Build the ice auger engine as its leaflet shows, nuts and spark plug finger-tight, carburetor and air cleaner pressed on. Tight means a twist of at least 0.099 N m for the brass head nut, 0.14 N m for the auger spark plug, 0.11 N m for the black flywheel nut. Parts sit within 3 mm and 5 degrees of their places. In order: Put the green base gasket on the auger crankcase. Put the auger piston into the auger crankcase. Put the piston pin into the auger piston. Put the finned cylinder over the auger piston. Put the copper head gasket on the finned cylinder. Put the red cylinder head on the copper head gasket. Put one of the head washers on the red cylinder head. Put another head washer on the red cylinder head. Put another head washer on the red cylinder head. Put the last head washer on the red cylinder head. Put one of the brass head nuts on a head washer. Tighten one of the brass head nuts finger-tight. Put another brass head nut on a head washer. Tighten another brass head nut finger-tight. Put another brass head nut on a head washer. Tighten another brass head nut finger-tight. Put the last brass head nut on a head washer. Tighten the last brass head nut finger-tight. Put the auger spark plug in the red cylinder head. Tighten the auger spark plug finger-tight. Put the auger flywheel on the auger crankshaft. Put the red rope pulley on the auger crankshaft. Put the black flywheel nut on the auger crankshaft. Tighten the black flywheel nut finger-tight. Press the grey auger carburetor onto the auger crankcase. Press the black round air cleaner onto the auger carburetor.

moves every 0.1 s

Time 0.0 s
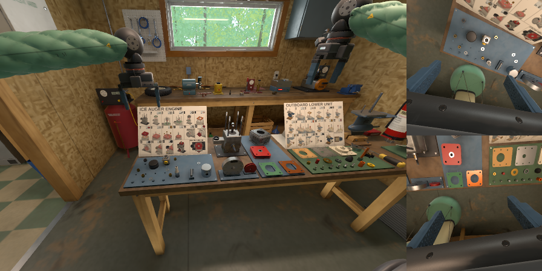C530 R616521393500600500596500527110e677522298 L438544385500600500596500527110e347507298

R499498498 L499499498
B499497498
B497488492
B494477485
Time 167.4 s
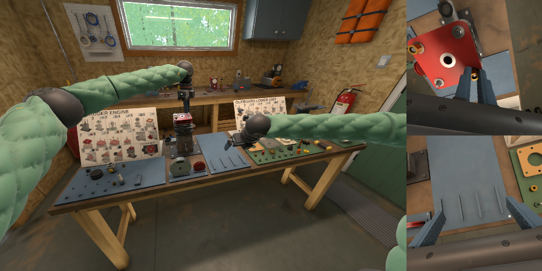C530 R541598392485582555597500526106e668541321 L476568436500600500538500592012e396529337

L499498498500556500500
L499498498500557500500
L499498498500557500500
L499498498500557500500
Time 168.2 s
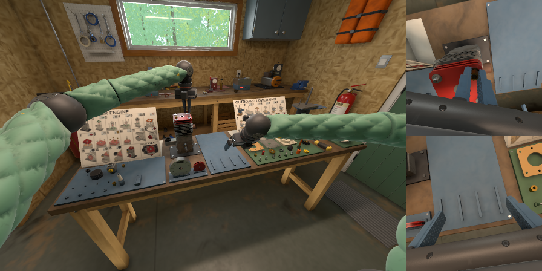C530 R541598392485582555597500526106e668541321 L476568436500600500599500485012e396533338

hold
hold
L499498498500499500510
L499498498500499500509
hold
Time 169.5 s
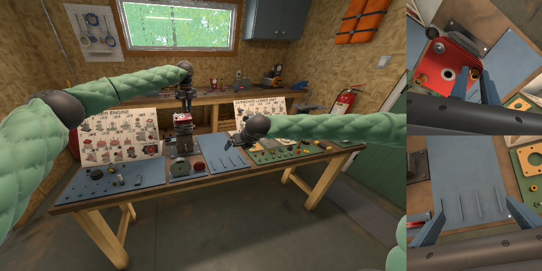C530 R541599392485582555597500526106e668541321 L476568436500600500578500563021e396530338

L499498499500443500500
L499498498500443500500
L499498498501443500500
L499498498501444500500e508496502
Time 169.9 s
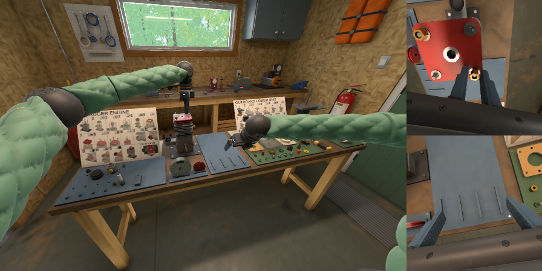C530 R541599392485582555597500526106e668541321 L476569436500600499505501600021e396529338

L499498499500444500500
L500498499500444500500
L500499498500444500500
L499498498500443500500
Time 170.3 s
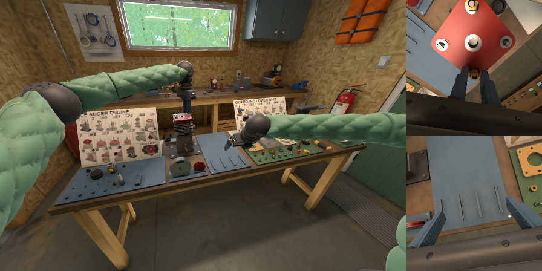C530 R541598392485582555597500526106e668541321 L476568436500600500422500563021e396525337

L499498499500444500500
L499498499501444500500
L500498498501444500500
L499498498500444500500
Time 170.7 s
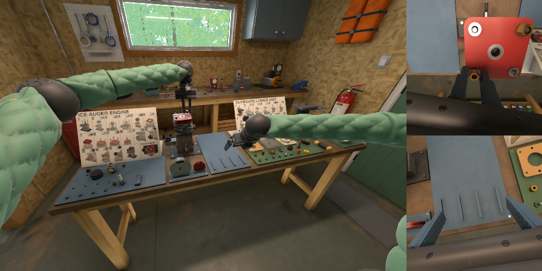C530 R541598392485582555597500526106e668541321 L476568436500600500400500496021e396523336

L499499498500443500500e510495502
L499498499500443500500
L500497499500443500500
L500498498500444500500
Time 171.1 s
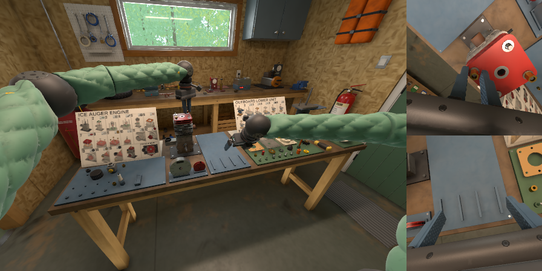C530 R541598392485582555597500526106e668541321 L476568436500600500437500422021e397518335

L499499498500444500500
L499498499500446500500
L499498499500455500500
L499498498500467500500
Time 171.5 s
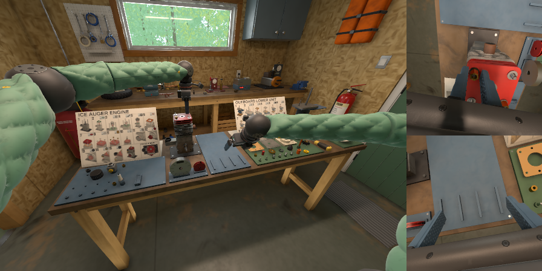C530 R541598392485582555597500526106e668541321 L476568436500600500519500402021e398515334

L499498498500483500500
L499498498500494500500
hold
L499499499500500500485
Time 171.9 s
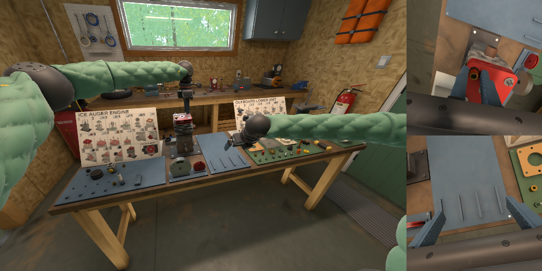C530 R541598392485582555597500526106e668541321 L476568436500600500534500406021e398514334

hold
hold
hold
L500498498500504500500
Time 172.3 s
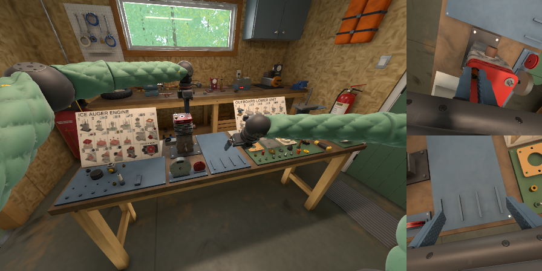C530 R541598392485582555597500526106e668541321 L476568436500600500534500406012e398514334

L500498498500523500500
L500498498500544499500
L499498498500554499500
L499498498500556499500
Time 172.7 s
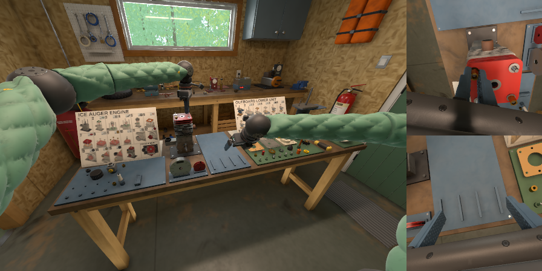C530 R541598392485582555597500526106e668541321 L476568436500600500482500402012e397517335

L500498498500557499500
L500498498500557499500e507512506
L500498498500557499500
L500498498500556500500
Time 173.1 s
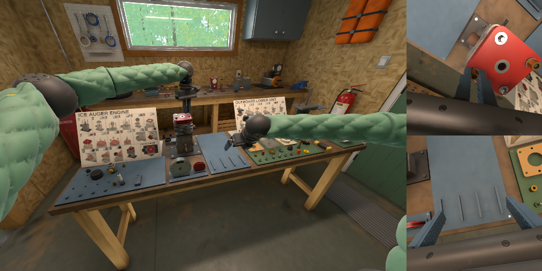C530 R541598392485582555597500526106e668541321 L476569436500600500414500449012e397521336

L499498498500556500500
L499498498500557499500
L499498498500557499500
L499498498500556500500
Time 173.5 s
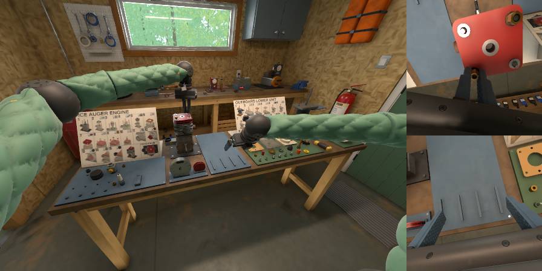C530 R541598392485582555597500526106e668541321 L476569436500600500404500529012e396524336

L500498498500556500500
L500498498500557500500
L499498498500557500500
L499498498500557500500
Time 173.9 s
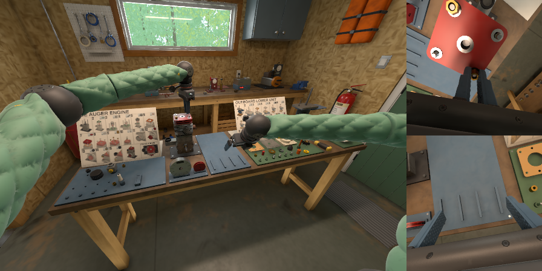C530 R541598392485582555597500526106e668541321 L476569436500600500448500585012e396527337

L499498498500556500500
L499498498500555500500
L499498498500556500500
L499498498500556500500
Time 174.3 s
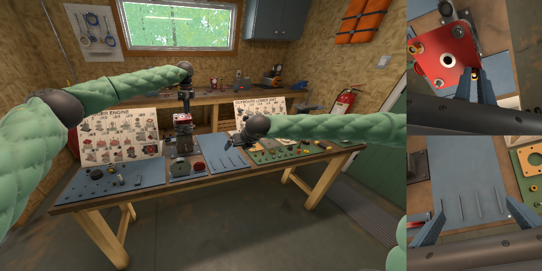C530 R541598391485582555597500526106e668541321 L476569436500600500539500592012e396530338

L499498498500556500500
L499498498500558500500
L499498498500557500500
L499498498500555500500
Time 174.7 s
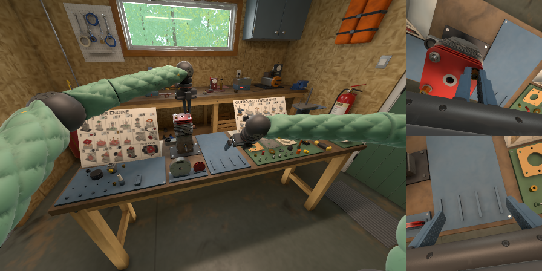C530 R541598392485582555597500526106e668541321 L476569436500600500590500543012e395532338

L499498498500546500500
L499498498499533500500
L499498498499518500500
hold
